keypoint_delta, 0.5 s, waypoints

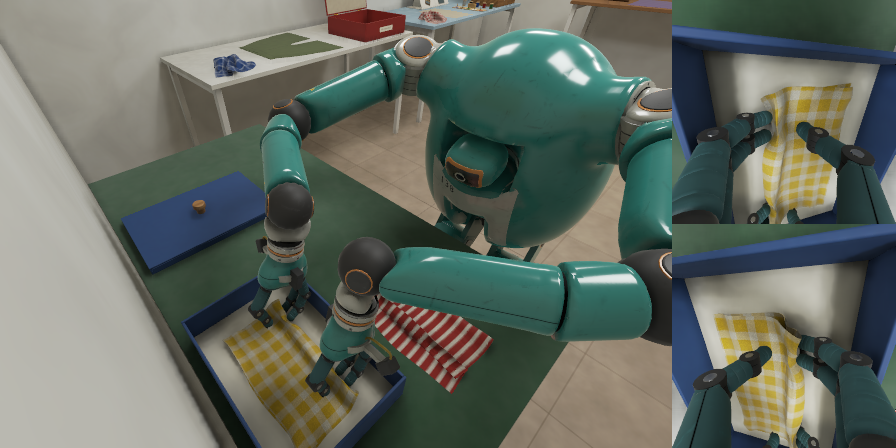R -120 540 362, -18 97 -17, 72 25 65, 26, tips 0 -22 145, 12 21 146, -12 21 146. L -13 539 240, -19 97 -16, -73 -25 -64, 26, tips 0 22 145, 12 -21 147, -12 -21 147. Base. Camera 1375, -1 66 75, 100 2 0

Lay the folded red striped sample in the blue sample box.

R521430508493497494507502507t500495500i500505500m500505500 L521431508492497493506502505t500505500i500495500m500495500 B500500500
